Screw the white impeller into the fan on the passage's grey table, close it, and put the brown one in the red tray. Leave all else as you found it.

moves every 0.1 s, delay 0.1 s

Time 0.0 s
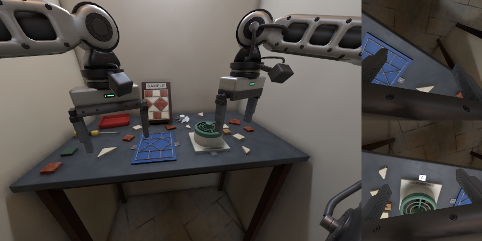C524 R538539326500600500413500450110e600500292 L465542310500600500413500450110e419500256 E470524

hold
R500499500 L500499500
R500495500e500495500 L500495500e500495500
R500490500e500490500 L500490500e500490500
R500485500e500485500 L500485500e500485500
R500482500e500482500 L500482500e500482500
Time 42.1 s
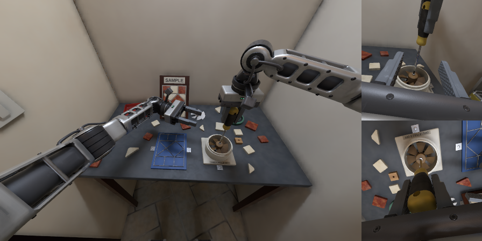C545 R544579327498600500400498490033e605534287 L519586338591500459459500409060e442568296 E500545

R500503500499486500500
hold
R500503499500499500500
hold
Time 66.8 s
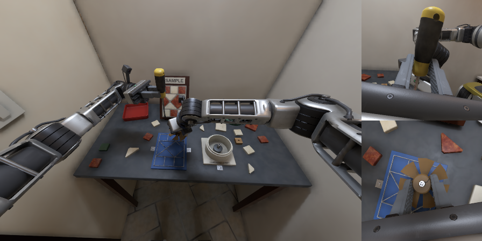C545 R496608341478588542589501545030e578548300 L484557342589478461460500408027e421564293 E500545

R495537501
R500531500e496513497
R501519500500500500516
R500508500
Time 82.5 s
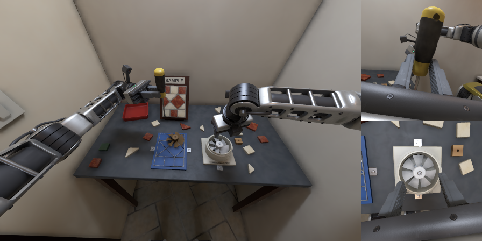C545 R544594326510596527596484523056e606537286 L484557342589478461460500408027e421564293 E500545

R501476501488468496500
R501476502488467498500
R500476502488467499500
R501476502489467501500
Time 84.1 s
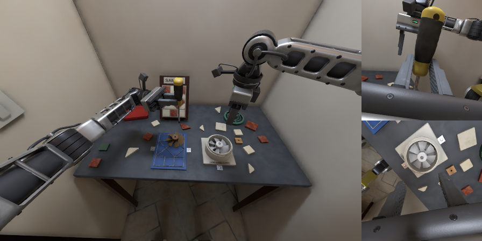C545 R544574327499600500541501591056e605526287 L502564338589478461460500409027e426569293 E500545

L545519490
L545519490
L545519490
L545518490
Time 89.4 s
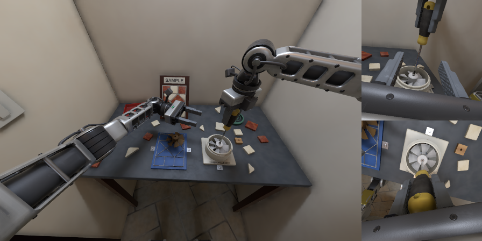C545 R544578327498600503593501536033e606528287 L519586338591500460460500409060e442569296 E500545

R501502501501555500500
R501502501501555499500
R501502501500555499500e498498502
R501502501500556500500
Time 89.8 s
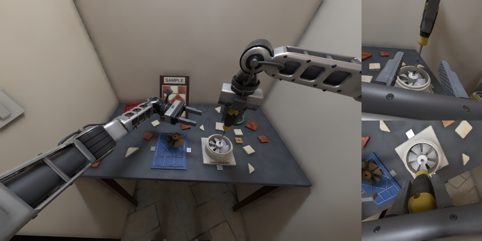C545 R544578327501600503591501458033e605528287 L519586338591500460460500409060e442569296 E500545

R501502500501556500500
R501502500501552499500
R501502500500533499500
hold
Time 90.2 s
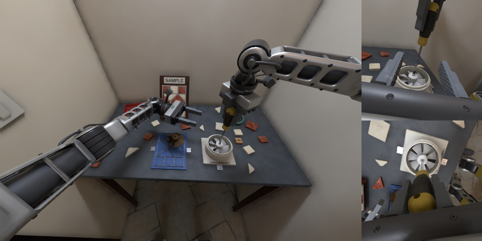C545 R544579327503600502535501406033e604528288 L519586338591500460460500409060e442569296 E500545

hold
hold
R501498500
R501495500500497499500
R501494501500477499500
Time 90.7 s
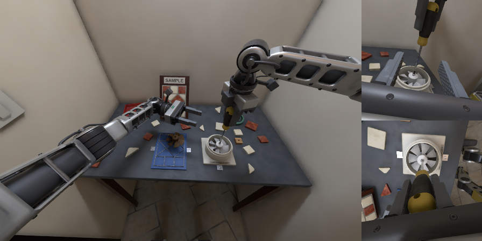C545 R544578327503600501524500403033e604528288 L519586338591500460460500409060e442569295 E500545

R500496501500454500500e502495498
R500498500500443500500
R500499500500441500500
R499500500500441500500
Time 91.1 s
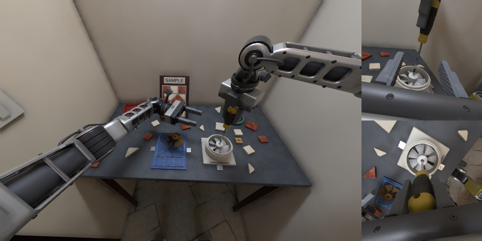C545 R545577327503600503571500430033e605526288 L519586338591500460460500409060e442569295 E500545

R499500500500441500500
R499500500500441500500
R500500500500440500500
R500500500500440500500e502499498
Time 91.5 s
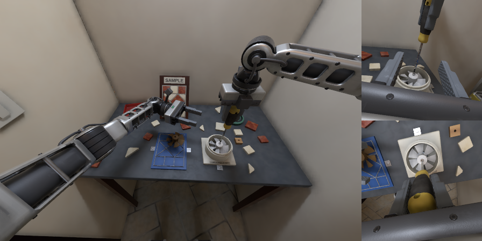C545 R544577327500600504600500509033e606528287 L519586338591500460460500409060e442569295 E500545

R500500500500441500500
R500500500500441500500
R500500499500441499500
R500500499500441499500
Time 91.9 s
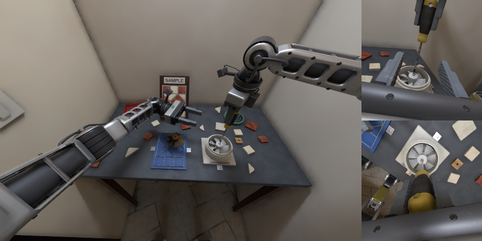C545 R544577327497600502557500582033e606528286 L519586338591500460460500409060e442569295 E500545

R499500499499440500500
R500500500499440500500
R500499500500441500500e499498501
R500499499500441500500
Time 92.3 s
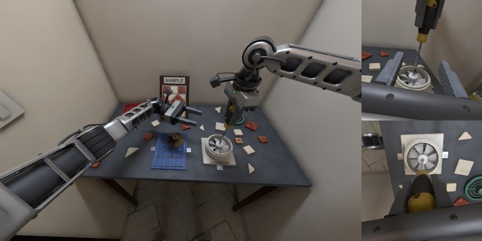C545 R544577327497600498474501597033e605530287 L519586338591500460460500409060e442569295 E500545

R500500499500440500500
R500500500500440500500
R501500500500441500500
R501500500500441499500
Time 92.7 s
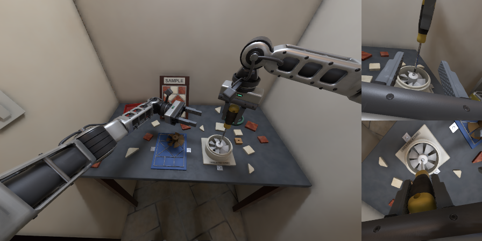C545 R544577326499600497409500542033e604530288 L519587338591500460460500409060e443569295 E500545

R501500500500445499500
R500503500500465500500
R500506500500486500500
R500506500
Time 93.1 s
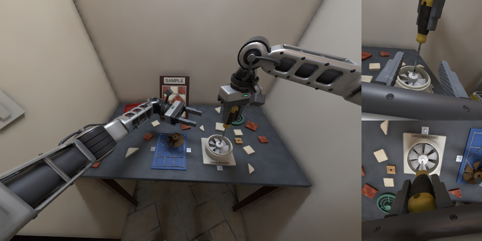C545 R545578326502600497404501472033e604531289 L519587338591500460460500409060e443569295 E500545

R500504500500504500500
R501503500500525499500e501498500
R501503500500547500500
R501503500500558500500
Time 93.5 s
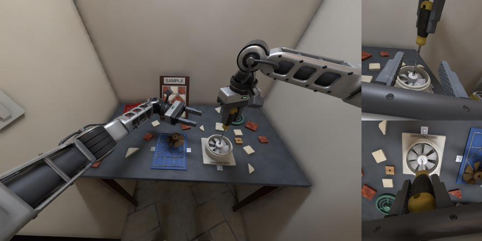C545 R544579327501600497402500483033e604531289 L519587338591500460460500409060e443569296 E500545

R500503500500560500500
R500503500500560500500e502500499
R500503501500560500500
R500503501500560500500
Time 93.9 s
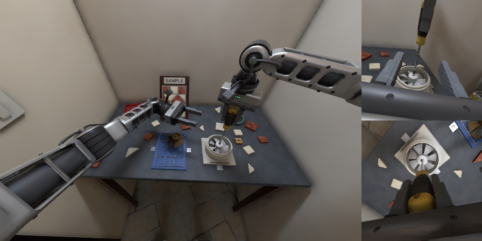C545 R544579327498600497422500562033e605531288 L519586338591500460460500409060e443569295 E500545

R500503501500561500500
R500503501500561500500e502496497
R500503501500560500500
R500503501500560500500
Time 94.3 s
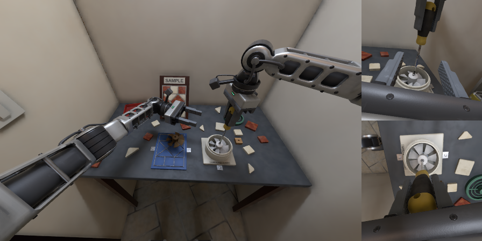C545 R544579327497600500508501600033e606530287 L519586338591500460460500409060e442569296 E500545

R501503501500561500500
R501503501501561500500
R501503500501560500500
R501503501501560500500
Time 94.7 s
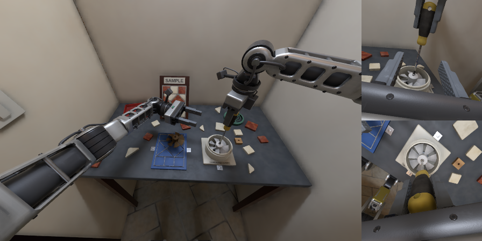C545 R544579327497600502574501567033e606530287 L519586338591500460460500409060e443569296 E500545

R501503501500561500500
R501503501500561500500e497496502
R501503501500560500500
R501503500501560500500
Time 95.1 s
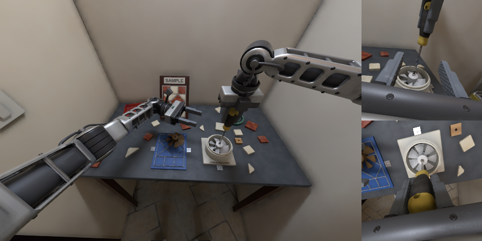C545 R544579327500600503597501476033e605529287 L519586338591500460460500409060e442569296 E500545

R501503500501561499500
R501503500500561499500
R501503501500557500500
R501503500500536500500
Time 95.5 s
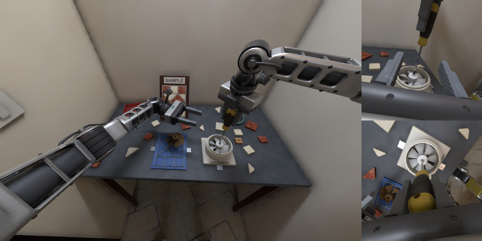C545 R545579327502600502553501415033e605529288 L519586338591500460460500409060e442569296 E500545

R501503500500514499500
hold
hold
R501499500
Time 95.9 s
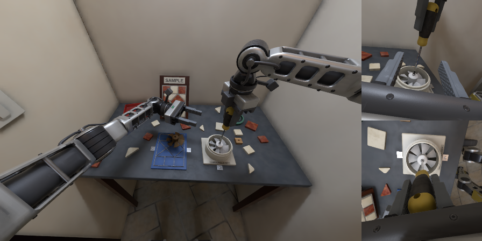C545 R545579327503600501525500403033e604529288 L519586338591500460460500409060e442569295 E500545

R501495500500497500500
R501494500500477499500
R500496501500454499500
R499498501500443500500e502496498
